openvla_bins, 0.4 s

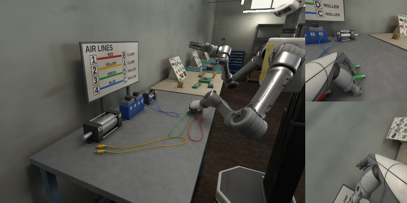R 324 -442 1313, -94 -7 -33, -28 -36 89, 104, tips 9 -10 133, 25 112 135, 7 113 135, -11 113 131. L 315 72 1224, 27 59 76, 87 18 -45, 3, tips 17 -36 122, 19 -63 124, 7 -47 79, -11 -43 71. Base. Camera 490, 1 -94 -35

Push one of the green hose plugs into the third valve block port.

128 128 128 128 128 128 255 128 128 128 128 128 128 128 128 128 128 128 128 126 120 125 128 126 127 0 129 120 124 129 135 124 128 128 124 128 129 125 128 128 128
